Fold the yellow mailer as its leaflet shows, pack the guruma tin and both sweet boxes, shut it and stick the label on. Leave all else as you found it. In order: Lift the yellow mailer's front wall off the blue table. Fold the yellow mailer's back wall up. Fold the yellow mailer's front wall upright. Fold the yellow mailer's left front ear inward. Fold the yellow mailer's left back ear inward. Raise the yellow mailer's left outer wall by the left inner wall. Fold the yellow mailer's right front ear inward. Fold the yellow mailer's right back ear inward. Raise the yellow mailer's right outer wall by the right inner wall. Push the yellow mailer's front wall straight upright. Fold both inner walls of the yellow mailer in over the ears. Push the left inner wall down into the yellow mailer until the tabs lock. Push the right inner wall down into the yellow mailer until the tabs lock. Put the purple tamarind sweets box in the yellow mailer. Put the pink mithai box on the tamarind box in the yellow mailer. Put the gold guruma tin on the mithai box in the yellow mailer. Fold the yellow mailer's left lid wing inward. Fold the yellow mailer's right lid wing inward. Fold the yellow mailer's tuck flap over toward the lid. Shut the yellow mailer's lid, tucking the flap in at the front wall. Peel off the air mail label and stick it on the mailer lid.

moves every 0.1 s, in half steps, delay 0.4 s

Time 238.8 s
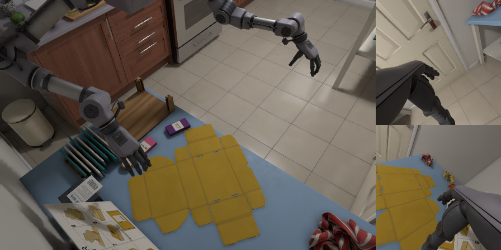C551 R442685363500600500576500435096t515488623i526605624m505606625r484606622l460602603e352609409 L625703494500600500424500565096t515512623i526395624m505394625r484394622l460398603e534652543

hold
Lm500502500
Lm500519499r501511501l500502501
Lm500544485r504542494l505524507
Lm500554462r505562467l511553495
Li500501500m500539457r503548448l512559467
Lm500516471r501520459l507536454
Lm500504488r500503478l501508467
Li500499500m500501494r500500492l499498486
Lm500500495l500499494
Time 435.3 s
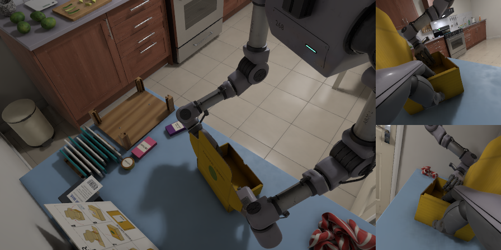C551 R517732393539592489542472414012t512533624i522559624m505560625r488560621l469563609e551657440 L542732344514591538550526417004t515462624i521443625m505444624r488444622l469437609e604656341

Ri499489495r500496498l500497499 Ll498502500
Ri499491497r500496499 Ll498502500
Rm500495498r500498499 Ll498502500
Rt504530486i499490496r500498499l500498500 Ll498502500
Rr500497499 Ll498502500
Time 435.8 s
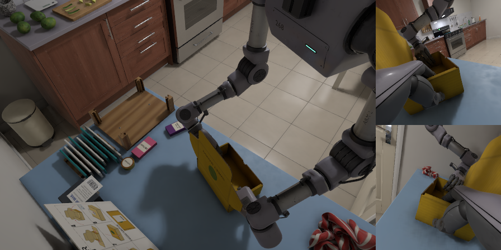C551 R517732394539592491544473414005t513536623i521556623m505556624r488557621l468565609e551657440 L542732344514591538550526417004t515462624i521443625m505444624r488444622l469437609e604656341

Ll498502500
Ll498502500
Lt504471486l498502500
Ll498502500
Ll498503500
R500508504 Ll498503500
R500514504 Ll498503500
R500520504i499491496 Ll498503499
R502524505t506530485i499489495m500494497l500500501 Ll498503499
R502526505 Ll498502500
Rl500499500 Ll498500500
R504526506t504529486 Ll498500500
R505526504 Ll498501500
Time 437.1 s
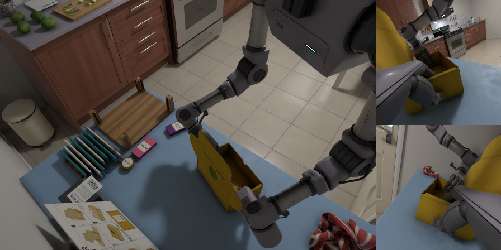C551 R517732394538592491544473414004t514537623i521556623m505556624r488556621l468565609e550657440 L542732344514591538550526417004t515462624i521443625m505444624r488444622l469438609e604656341

R505528504l500498500 Ll498501500
Ll498501500
Ll498501500
Rl500498500 Ll498501500
Ll498501500
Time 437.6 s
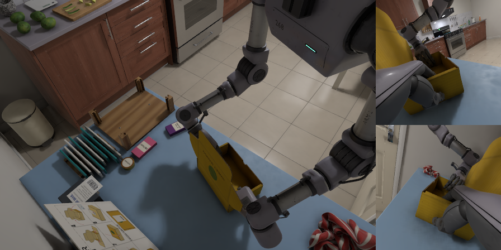C551 R516733394537593491545473415003t516538623i521557624m505557624r488557621l468568609e550657440 L542732344514591538550526417004t515462624i521443625m505444624r488444622l469437609e604656341

Ll498501500
Ll498501500
Rt502525489i499489496m500494497l500498500 Li499514494l498501500
Rt502520492i499492497m500495498r500497499l500499500 Ll498501500
R505528504t501517494i500494498m500496498r500498499 Ll498501500
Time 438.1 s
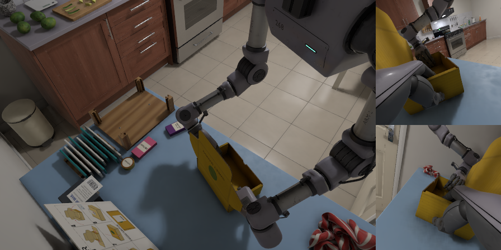C551 R516733394537593491546473415003t516539622i521558624m505557624r488557621l467570609e550657440 L542732344514591538550526418004t515462624i521443625m505444624r488444622l469437609e604656341

Rt501514496i500495499m500497499l500499500 Ll498501500
Rt500512496i500496499 Ll498502500
R505526504t500512496i500497499m500498499r500499500l500499500 Ll498502500
R507526505t500511497 Ll498502500
R507526505t500511497i500498499 Ll498501500
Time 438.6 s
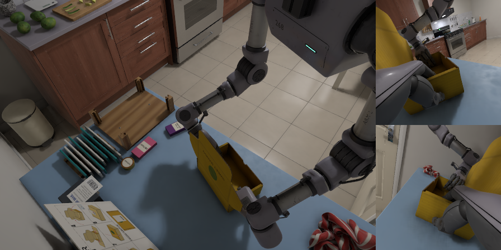C551 R516733394537593490545473415004t516538623i521558624m505557624r488557621l467572609e550657440 L542732344514591538550526418004t515462624i521443625m505444624r488444622l468436609e604656341

Rt500511497l500499501 Ll498501500
Rt500511497m500499500 Ll499502500
Ri500499500r500499500 Ll499502500
R505520509t500508498l500499500 Lt503478491i499511496m500505498r500504498l499501500
R505512509t500503499i500499500 L500502504t501492498i500504499m500502500r500501499
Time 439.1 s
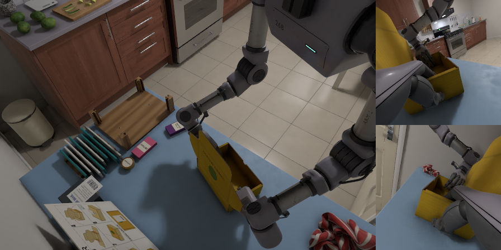C551 R516734393536593490545473415006t516536624i521557624m505557624r488557621l466575609e550657439 L542732344514591538550526418004t515462624i521443625m505444624r488444622l468436609e604656341

R505502509t500500499i500501500m500501500r500501500l500500499 L500500504t500501500i500499500m500499500r500499500l500499500
R505502509t501500500l500501500
R503504508t501500500i500502500m500502500r500502500 Lt500500499m500499499r500499500l500499500
Rr500502500 Li500499500m500499500r500499500l500499500
Rt501499500i500503500m500503500r500504500l500502500 Lt500501500i500497500m500497500r500497500l499497500
Rt500494499i501508500m500508500r499509500l499503500 Lt501507500i501492500m500493500r499492500l499494500
Rt500488499i501512501m500512500r499512500l498508500 Lt501512500i501489500m500490500r499491500l498492500
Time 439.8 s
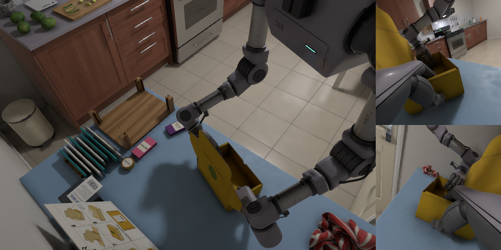C551 R517733394538592490543473414010t516533624i521558624m505557624r488557622l466577609e550657440 L542731345514591539551527418008t515465624i521442625m505442625r488443622l468435609e605656341

Rt499486500i501514501m500514501r499513500l498511500 Lt500513501i501488501m500488501r499491500l497487500
R498502504t499488501i501513501m500513501r499511500l497512498 L500496500t500511501i501489501m500488501r499490500l496483499
R498478504t499490501i501512501m500511501r499511500l498508498 L500474500t500510500i501489500m500489500r499489500l497485499
R498450504i501507500l499506497 L500452500t500508500i501491500m500491500r499489500l498490499
R499434502t500497500i500502500l500502499 L500440500i500495500l500501501
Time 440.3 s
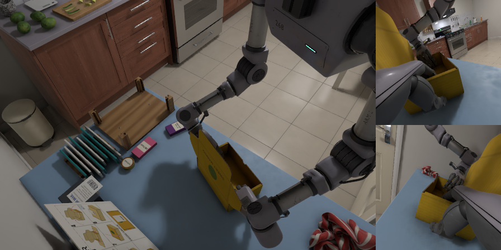C551 R517733394539591490542472414030t516524624i522569625m505568624r487569622l464585609e550657440 L542732345514591539551527418027t515474624i522432625m505433625r487434622l466427609e605656341

R500432500l500499501 L500438500t500503500
R500434500l500498501 L500440500l501505501
R500438500l501498501 L499446502
R500462500l501497501 L499468502l500502500
L500490500l501503500
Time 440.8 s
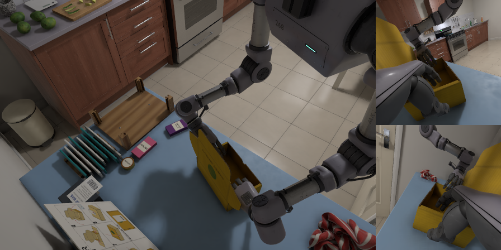C551 R517722394540591490541472413055t515512625i524582625m505581626r486582622l462594607e554657442 L542721345513591539551527419054t515487625i524418626m505419625r486419622l463411609e610656341

Rl500498501
Rl500498501 Ll500502500
L503494499t500502500i500498500m500498500r500498500l500499500
L515460491t500505500i500495500m500495500r499494500l499495500
Rl501497500 L528422482498498499500t500509500i501492500m500492500r499491500l498493499
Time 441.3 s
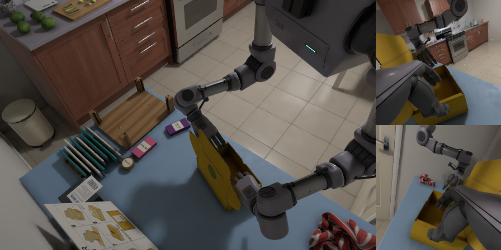C551 R517711394540591490541472413054t515512625i524582625m505582626r486582622l463590609e558656443 L542711345514591539551527419055t515488624i524418626m505418625r486418622l464416609e614655341

Rl500499500 L534404478496498498500t500510500i501490500m500490500r499490500l498492498
Rl500498500 L533400480496498498500t500508500
Rl500498500 L527400479498496499500m500496500
Rl501496500 L520400474496494498500
L493408466492488499500
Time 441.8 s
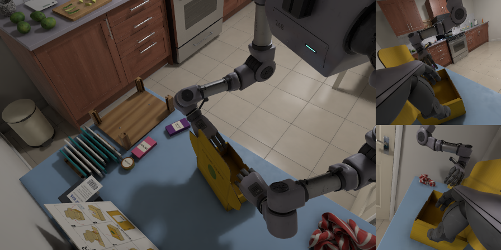C551 R517711394540591490541472413054t515512625i524582625m505582626r486582622l464586610e558656443 L546699342513592538552526419068t515495624i524411626m505412625r485411622l463411609e620652336

L463424460487482499500
L434446456485478500500
L416472457485478500500
L405492463485478500500
L398504464484476502500
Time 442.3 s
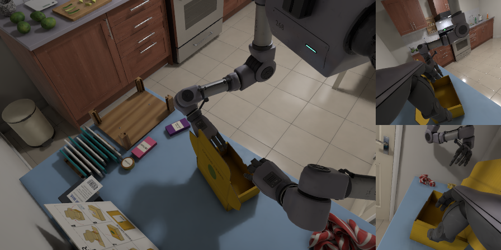C551 R517712394540591490541472413055t515512625i524582625m505582626r486582622l465582609e558656443 L549673335512594532558520421080t515501624i525406626m505406625r485406622l462407607e635638310

L400510469484478502500
L398516473484480502500
L399520477486480503500
L400524480488480503500
L400530480487482505500
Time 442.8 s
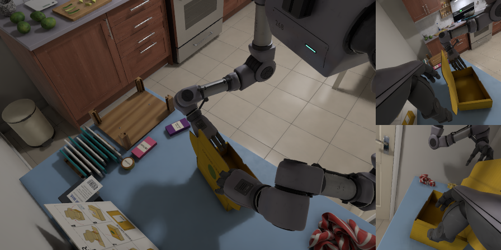C551 R517712394540591490541472413055t515512625i524582625m505582626r486582622l465582609e558656443 L524669323506598521574509433080t515501624i525406626m505406625r485406622l462407607e614649314

L401534483487482505500
L403540488487484505500
L406546491489486506500
L408558495490486507500
L420562498491488505500
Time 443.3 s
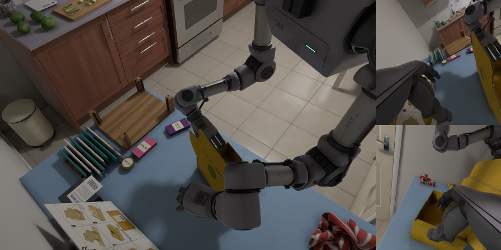C551 R517712394540591490541472413055t515512625i524582625m505582626r486582622l465582609e558656442 L497675316501599510585505447080t515501624i525406626m505406625r485406622l462407607e582655334

L455540502
L486516503
hold
hold
B500500499
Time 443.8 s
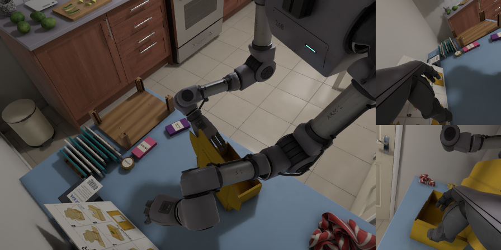C551 R517712394540591490541472413055t515512625i524582625m505582626r486582622l465582609e558656443 L473688314497600503591504458080t515501624i525406626m505406625r485406622l462407607e564651342

B497497493
B492491482
B486485468
B481480456
B477475446
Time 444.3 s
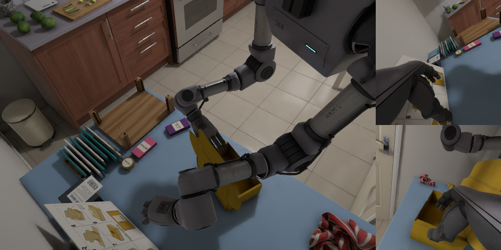C551 R517712395540591490541472413055t515512625i524582625m505582626r486582622l465582609e558656443 L472689314496600502591504458080t515501624i525406626m505406625r485406622l462407607e562651342

B472471437
B469469432
B467468427
B467468427
B467468426
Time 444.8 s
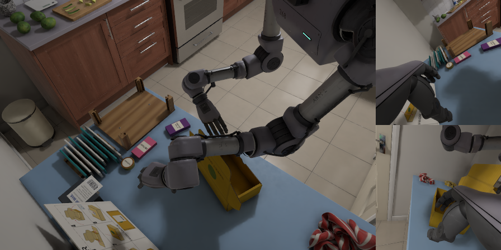C551 R522712418538591484527472408055t515512625i524582625m505582626r486582622l465582609e568656457 L465689346497600503583504444080t515501624i525406626m505406625r485406622l462407607e559651357

B469469429
B472472436
B476475444
B481479455
B486485467
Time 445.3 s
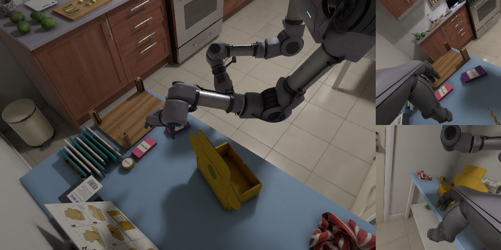C551 R540712456532591474501472404055t515512625i524582625m505582626r486582622l465582609e595656480 L466690403498600503564504424080t515501624i525406626m505406625r485406622l462407607e559651387

B491491480
B497496492
hold
hold
hold
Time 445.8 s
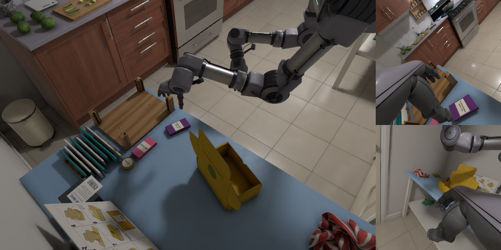C551 R557712478527591468483472405055t515512625i524582625m505582626r486582622l465582609e618656492 L475690438498600504550504413080t515501624i525406626m505406625r485406622l462407607e564651408

hold
hold
L500548500
L500594500
L502614498500500502500
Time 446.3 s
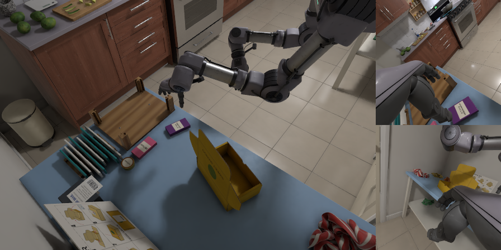C551 R557712478527591468483472405055t515512625i524582625m505582626r486582622l465582609e619656493 L475689439498600504549504413080t515501624i525406626m505406625r485406622l462407607e564651409

L502606498
L502564498
hold
hold
hold
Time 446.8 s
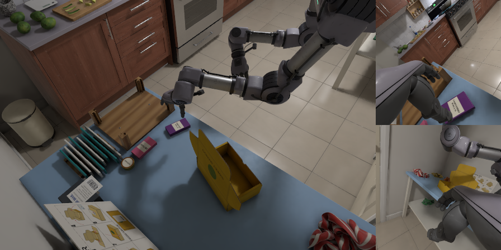C551 R558712478527591468483472405055t515512625i524582625m505582626r486582622l465582609e619656493 L475709439498600504549505413080t515501624i525406626m505406625r485406622l462407607e564651407

L502536502
L500570502
L500580500
L500574498
L502558498
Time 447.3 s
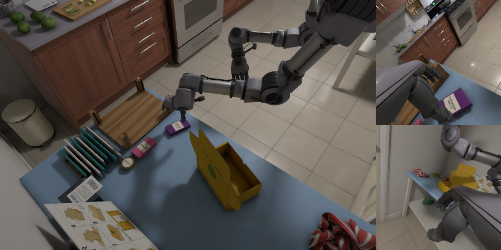C551 R558712478527591468483472405055t515512625i524582625m505582626r486582622l465582609e619656493 L475715439497600504549505413080t515501624i525406626m505406625r485406622l462407607e564651407

L500540500
L500518500
L500504500
hold
Lt500499500i500501500m500502500r500502500l500501501
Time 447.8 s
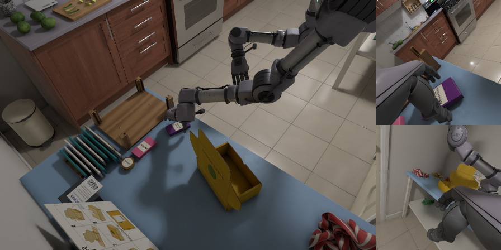C551 R558712478527591468483472405055t515512625i524582625m505582626r486582622l465582609e619656493 L475734439497600504549505413080t515501624i525406626m505406625r485406622l462407607e556649406

Lt500495500i500504500m500505500r500505500l501504502
L500500500t500492500i499507500m500508500r501508500l502507502
Lt500490500i499510500m500510500r501510500l502509501
Lt500489500i499510500m500511500r501510500l502509500
Lt500489500i499511500m500510500r501510500l502508499
Lt500497500i500504500m500505500r500505500l500502499
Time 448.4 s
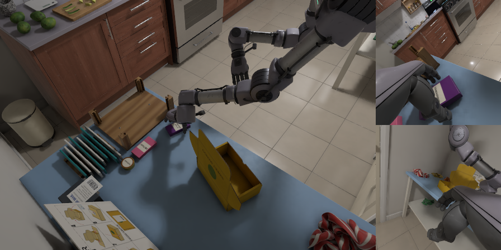C551 R558712478527591468483472405055t515512625i524582625m505582626r486582622l465582609e619656493 L475735439497600504549505413073t515498624i525409626m505410625r485410622l463409609e555648407

Lt500501500m500501500r500501500l501502500
Lt500496500i500501500l501503500
Lt501490499i500504499m500501499r500501500
Lt501489499i500505499m500502499r500501500
Lt500489499i500506499m500504499l500502500
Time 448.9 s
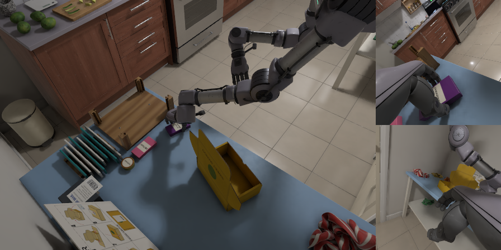C551 R558712478527591468483472405055t515512625i524582625m505582626r486582622l465582609e619656493 L475735439497600504549505413052t515489625i523421626m505421626r486422622l465422609e555648407

Li499507500l500502500
hold
hold
hold
hold
hold
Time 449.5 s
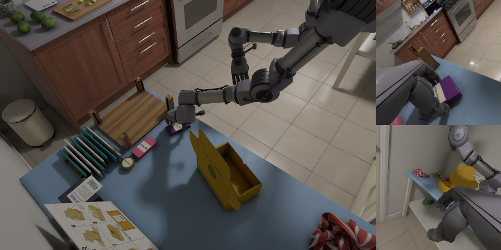C551 R558712478527591468483472405055t515512625i524582625m505582626r486582622l465582609e619656493 L475735439497600504549505413050t515487624i523422626m505421625r486421622l466427609e555648407

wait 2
L500498500
L500490500
L500478500
L500458500
L500440500
L500434500
L500438500
L500460500
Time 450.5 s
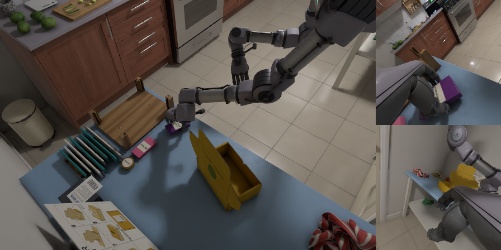C551 R558712478527591468483472405055t515512625i524582625m505582626r486582622l465582609e619656493 L475732439497600504549505413050t515487624i523422626m505421625r486421622l466427609e556649406

hold
hold
hold
hold
hold
